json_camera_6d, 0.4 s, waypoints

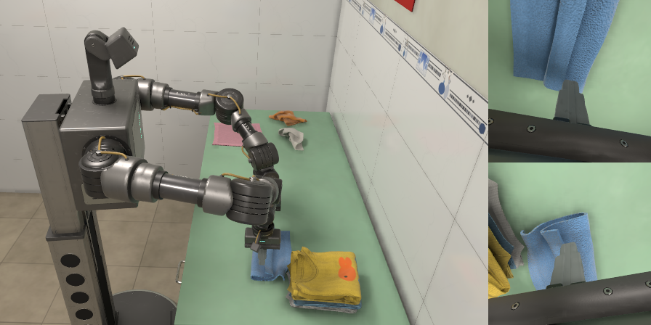R 58 321 1383, 0 85 53, -100 -4 6, 0. L 74 220 1543, 0 85 53, -100 -4 6, 0. Base. Camera 1838, 3 -85 -53
{"right": {"position": [0.058, 0.321, 1.383], "rotation": [-0.073, 0.526, -0.847, -0.997, -0.039, 0.061], "gripper": 0.000}, "left": {"position": [0.074, 0.220, 1.543], "rotation": [-0.072, 0.525, -0.848, -0.997, -0.037, 0.062], "gripper": 0.000}, "base": [0.000, 0.000, 0.000]}

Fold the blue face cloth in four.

{"right": {"position": [0.058, 0.332, 1.402], "rotation": [-0.073, 0.530, -0.845, -0.997, -0.022, 0.073], "gripper": 0.000}, "left": {"position": [0.070, 0.245, 1.540], "rotation": [-0.071, 0.529, -0.845, -0.997, -0.020, 0.071], "gripper": 0.000}, "base": [0.000, 0.000, -0.001]}
